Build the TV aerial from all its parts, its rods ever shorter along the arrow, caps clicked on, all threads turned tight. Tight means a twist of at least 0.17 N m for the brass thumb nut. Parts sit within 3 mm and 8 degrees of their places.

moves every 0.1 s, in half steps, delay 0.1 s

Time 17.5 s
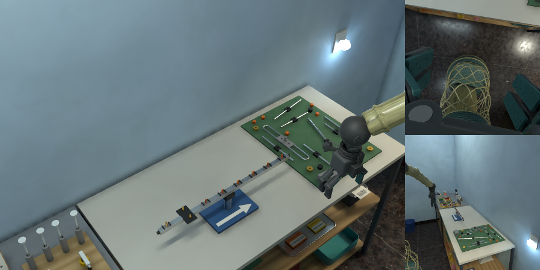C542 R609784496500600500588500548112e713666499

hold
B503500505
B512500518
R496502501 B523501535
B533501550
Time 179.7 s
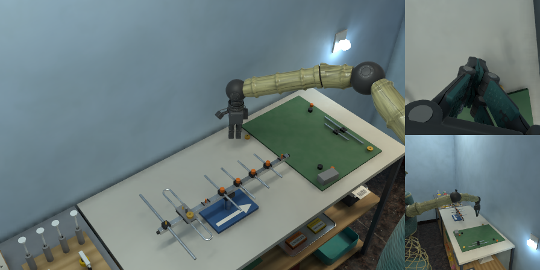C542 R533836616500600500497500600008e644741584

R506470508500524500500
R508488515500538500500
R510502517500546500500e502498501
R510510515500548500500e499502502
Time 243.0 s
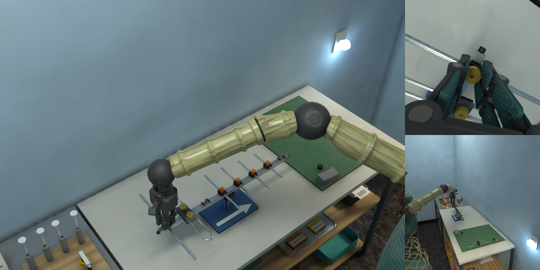C542 R470826494500600500439500579019e583735519

R501502498500604500500
R499502498500606500500e499480475
R499502498500608500500
R499500496500610500500
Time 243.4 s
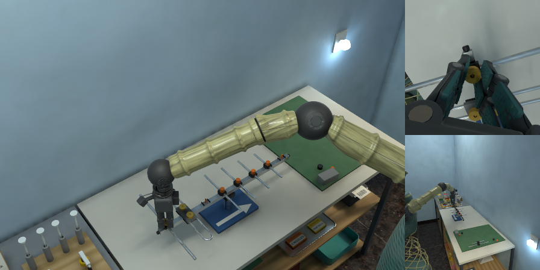C542 R470826494500600500516500599019e583731513

R499500496502610501500e497478466
R499500496500592500500
R499500496500550500500
hold
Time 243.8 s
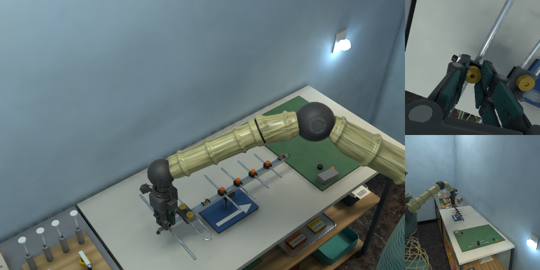C542 R470826494500600500572500570019e582727508

hold
R499500496500500500512e500504506
R499500496500492500500e503512520
R501500498500452500500e503520534
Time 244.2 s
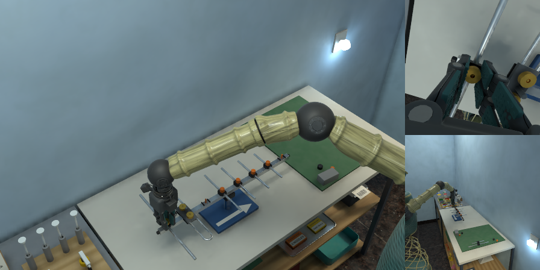C542 R470826493500600500571500571032e582728509

R501500502500412500500
R499498502500396500500
R500498500500394500500e501526532
R500498500500394500500
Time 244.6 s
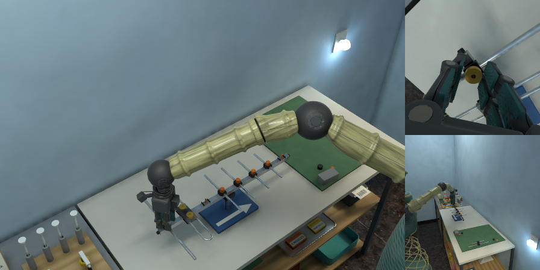C542 R470826493500600500505500600031e583733516

R501500502500394500500
R500498500500396500500e500524523
R501498498501396498500
R500500500501396498500
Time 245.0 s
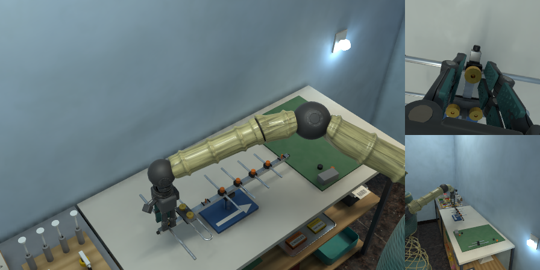C542 R470826493500600500431500573031e583738521

R499500502500394500500e502526523
R500500500500394500500e502538530
R502500501500396500500
R500500500500396500500
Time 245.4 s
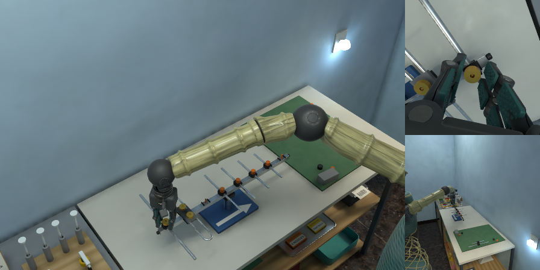C542 R470826494500600500400500501031e584744526

R500498500500398500500e500520513
R501498498501400498500
R500500500501400498500e500520508
R500498500500400500500
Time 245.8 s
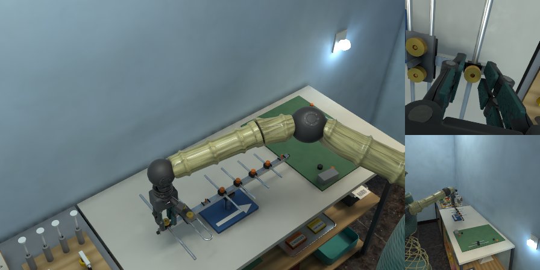C542 R470825494500600500428500430031e584748528

R500500500500400500500e499540518
R502500501500406500482e502568530
R501502502498438499500
R499502502500480500500
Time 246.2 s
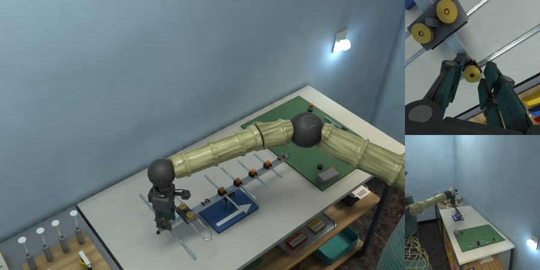C542 R470826494500600499485499401021e584758533

R501498498502534501500
R501498498500580500500
R500498500500600500500
R500498500500602500504e500484494
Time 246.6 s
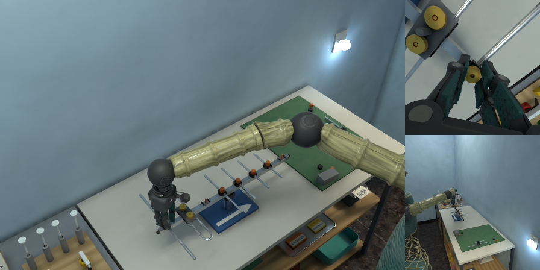C542 R470826494500600500442500419020e584754532

R500498500500602500500
R500498500502602501500e500482492
R500498500502602501500
R500498500500600500500e502486494
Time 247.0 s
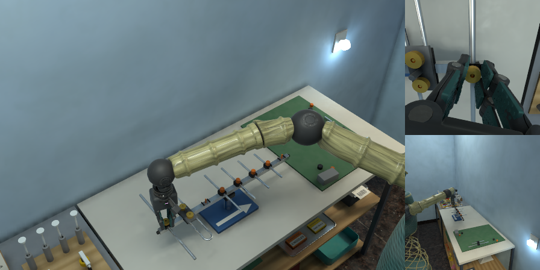C542 R470826494500600500401500484020e584751530

R500498500500600500500
R500496500500602500500e500482492
R501496498502602501500
R501496498502602501500e502484492
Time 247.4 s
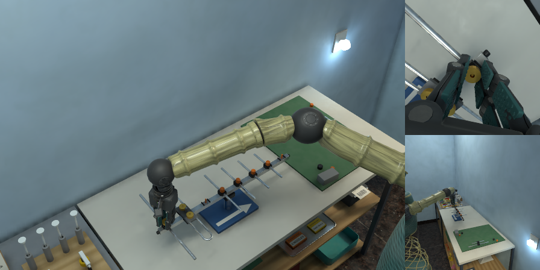C542 R470826494500600500418500558020e584747528

R501496498502600501500
R501496498500600500500
R501496498501602502500e500476487
R501496498502602501500
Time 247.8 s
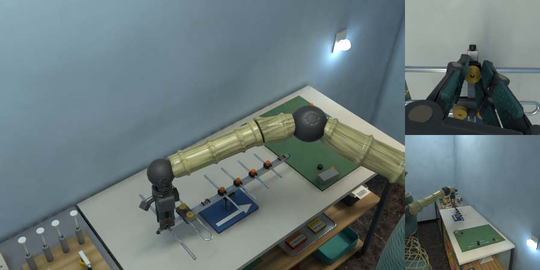C542 R470826494500600500482500598020e584743526

R501496498500602500500
R501496498500604500500e500480485
R501496498500606500500
R501496498500606500500e499478481
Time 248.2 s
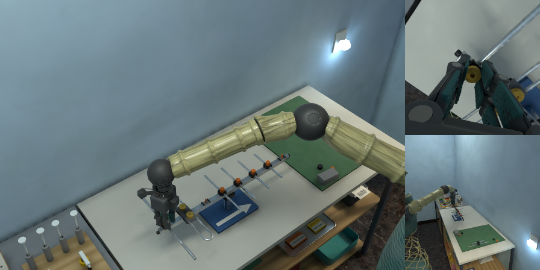C542 R470826494500600500558500581020e583739522

R501496496500606500500
R501496496500606500500e500476479
R501496496502606501500
R501496496502604501500e499476475
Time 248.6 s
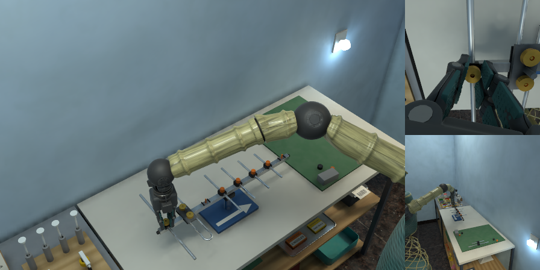C542 R470826494500600500599500514020e583734517

R501494496499598502500
R501494496499562502500
hold
R499494496500502500500
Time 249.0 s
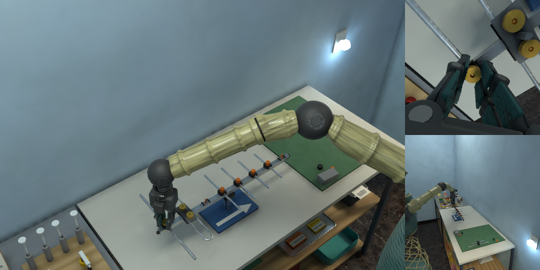C542 R470826494500600500594500467020e583731514

hold
hold
R501494496500500500511
R501496496500492500500e501508511
R501498496500454500500e503542547
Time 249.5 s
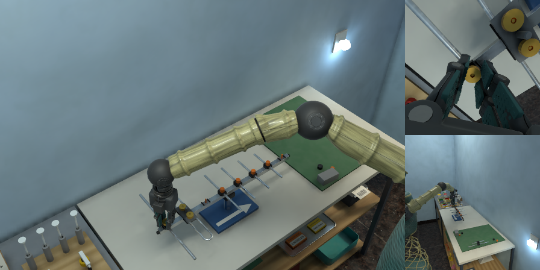C542 R470826494500600500594500467030e583731514

R499502502500416500500e504564566
R500502508498398499500
R501500504500394500500e500532527
R501498496500394500500
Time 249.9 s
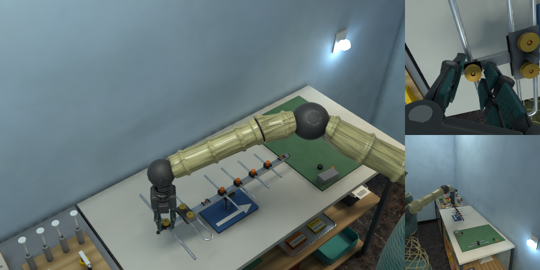C542 R470826494500600500596500529031e584741525

R500500500501398498500e500522513
R499502502500400500500
R500502500500400500500e500520513
R502500499500398500500
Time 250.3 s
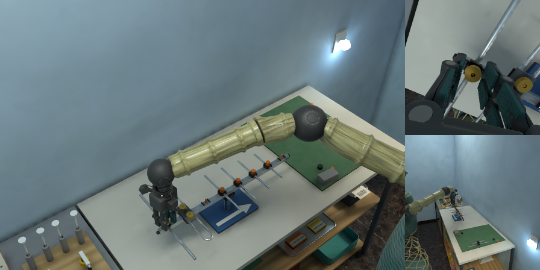C542 R470826494500600500547500588031e584746527

R500500500501398498500e501524511
R500498500500398500500
R500500500500400500500
R500500500500400500500e502518509
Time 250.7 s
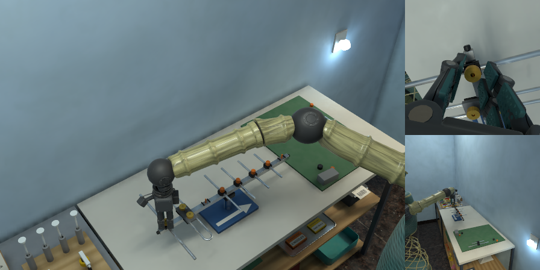C542 R470825494500600500471500596031e584749529

R500500500500398500500
R499502502500398500500e500518508
R502500501500400500500
R501500498500400500500e497514503
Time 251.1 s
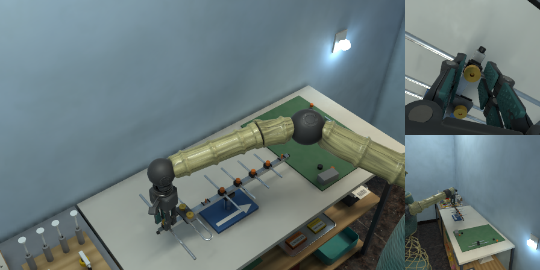C542 R470826494500600500412500548031e584753531

R501498498502398501500e498518506
R501500498500398500500
R500500500501400498500e499514502
R500500500500400500500
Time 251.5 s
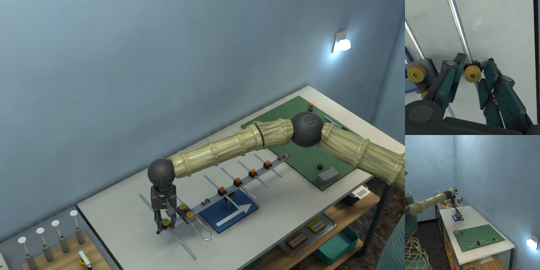C542 R470825494500600500404500472031e584757532

R501500498500398500500e501510504
R500500500500398500500
R500500500500400500500e499516504
R500500500501404498483
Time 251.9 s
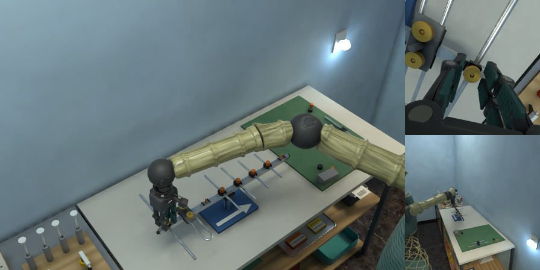C542 R470825494500600500451500413031e584759533

R502500501501436498500
R500498500500480500500
R500498500499534502500
R500498500499580502500
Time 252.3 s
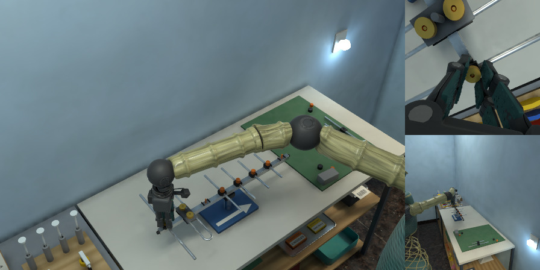C542 R470826494500600500482500402020e584759533

R500498500500598500494
R500498500500602500500e500482494
R500498500500602500500e501488496
R500498500502602501500
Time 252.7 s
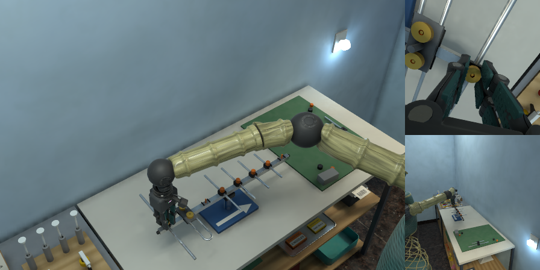C542 R470826494500600500421500439020e584755532

R500498500502602501500e502484494
R500498500502600501500
R500498500500600500500e502484494
R500498500500602500500
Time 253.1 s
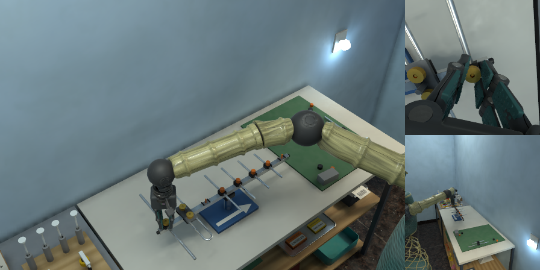C542 R470826494500600500401500512020e584752530

R500498500500602500500e502486494
R501498498502602501500
R501496498502602501500e500484492
R501496498500600500500
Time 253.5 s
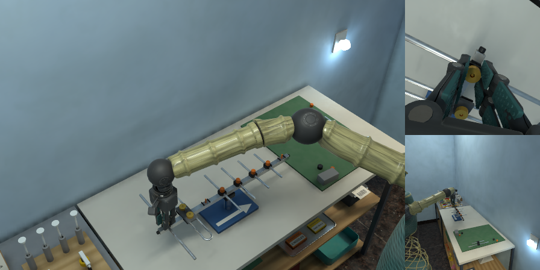C542 R470826494500600500438500579020e584748528

R501496498499600502500
R501496498502602501500e501478488
R501496498500602500500
R501496498500602500500e500480487
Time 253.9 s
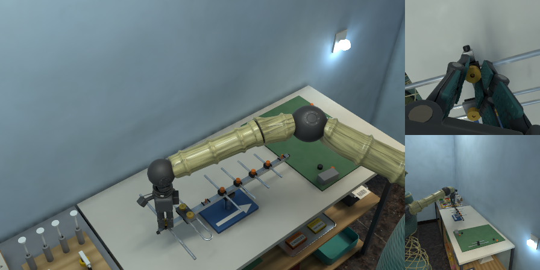C542 R470826494500600500511500599020e584744526

R501496498500602500500
R501496498500604500500e500480485
R501496498502606501500
R501496498502604501500e499476481
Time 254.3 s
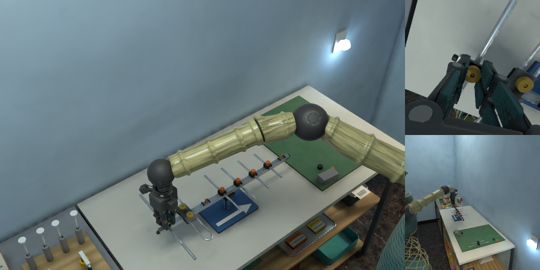C542 R470826494500600500579500562020e583739523

R501496496500604500500
R501496498499606502500e500474479
R501496496499602502500
R501496496500566500500e500488487
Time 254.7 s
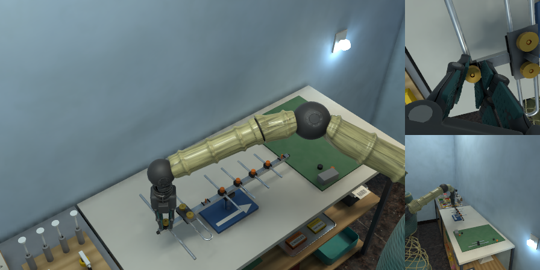C542 R470826494500600500599500486020e583734518

hold
hold
R501496498500500500500
hold
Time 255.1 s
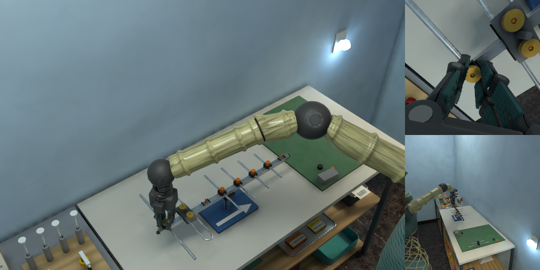C542 R470826494500600500594500467020e583734518

R501496498500498500511
hold
R501496498500496500500
R500500500500460500500e501532532
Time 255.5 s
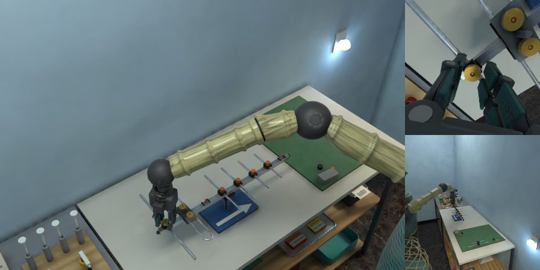C542 R470826493500600500594500467031e583734517

R499500502500418500500e504546545
R501502504500398500500
R500500500500394500500e500528521
R501500496500396500500
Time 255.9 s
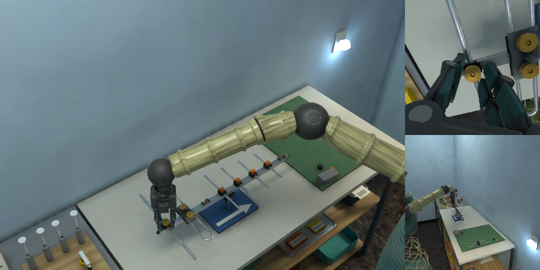C542 R470826494500600500596500528031e584742525

R499502502501398498500e499524512
R499500502501398498500
R500500500500398500500e500520513
R501500498500398500500
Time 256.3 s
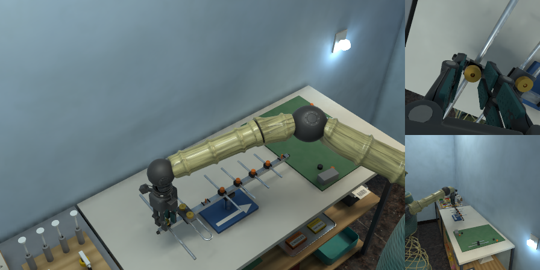C542 R469825494500600500548500588031e584746528

R502502501500400500500e500520513
R500500500500400500500
R500500500501398498500e500518506
R500500500501398498500
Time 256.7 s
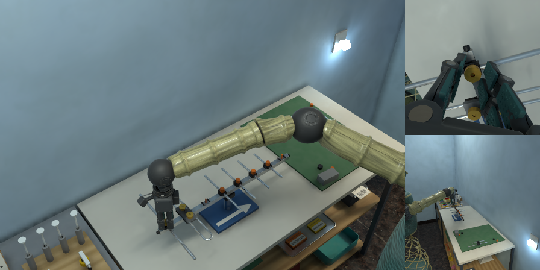C542 R470826494500600500473500596031e584750529

R502500501500400500500e501518511
R502500501500400500500
R500500500500398500500e500520508
R499498498500398500500
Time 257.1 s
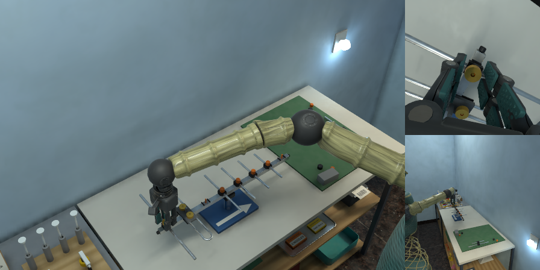C542 R470826494500600500413500550031e584754531

R501500498500400500500
R502500501500400500500e498514506
R500500500501398498500
R500502500501398498500e499514502
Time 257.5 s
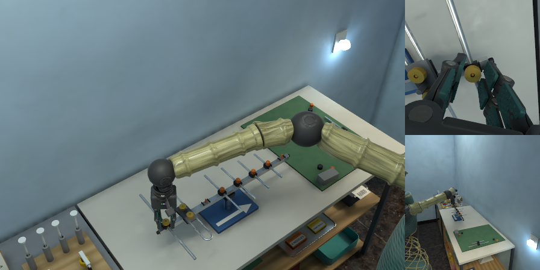C542 R470825494500600500403500474031e584756532

R501500498500400500500
R500498500500400500500e499514504
R500498500500398500500
R500502500498400499483e499514504
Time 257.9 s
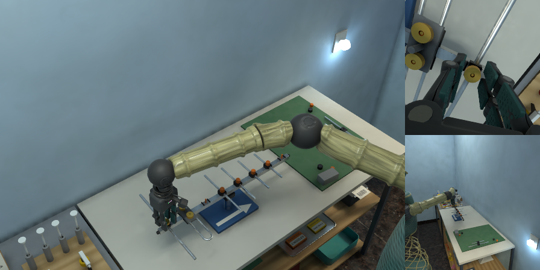C542 R470825494500600500449500414031e584759533

R500500500500434500500
hold
R500498500500528500500
R500498500500574500500
